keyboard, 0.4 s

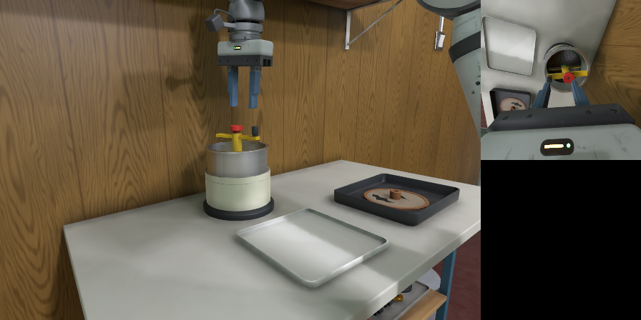R 5 16 638, -5 100 6, -80 -8 59, 42. Camera 262, -1 22 98, 100 3 0

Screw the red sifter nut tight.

> d45 r6 s52 i9 j7
